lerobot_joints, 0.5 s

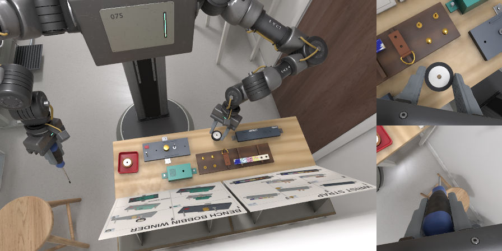R joints 129 45 -139 144 -61 -18 -66, 420 -338 242, 34 -7 -94, 84 -43 34, 29. L joints 58 57 -83 134 -60 -35 -76, 393 234 83, 29 -31 -90, -73 -68 0, 43. Torso joints 771. Base. Camera 753 -26 1002, -41 15 -90, 24 97 5
{"right_j1.pos": 129.1, "right_j2.pos": 45.0, "right_j3.pos": -138.5, "right_j4.pos": 143.5, "right_j5.pos": -61.5, "right_j6.pos": -17.9, "right_j7.pos": -66.0, "right_grip.pos": 26, "left_j1.pos": 58.1, "left_j2.pos": 56.8, "left_j3.pos": -82.9, "left_j4.pos": 133.6, "left_j5.pos": -59.5, "left_j6.pos": -35.5, "left_j7.pos": -76.2, "left_grip.pos": 39, "t1.pos": 771.2, "forward.pos": 0.0, "left.pos": 0.0, "turn_left.pos": 0.0}

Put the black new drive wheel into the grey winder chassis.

{"right_j1.pos": 129.2, "right_j2.pos": 45.1, "right_j3.pos": -138.5, "right_j4.pos": 143.6, "right_j5.pos": -61.5, "right_j6.pos": -17.9, "right_j7.pos": -65.9, "right_grip.pos": 1, "left_j1.pos": 65.9, "left_j2.pos": 37.2, "left_j3.pos": -85.4, "left_j4.pos": 127.6, "left_j5.pos": -66.9, "left_j6.pos": -24.0, "left_j7.pos": -89.0, "left_grip.pos": 30, "t1.pos": 770.9, "forward.pos": 0.0, "left.pos": 0.0, "turn_left.pos": 0.0}
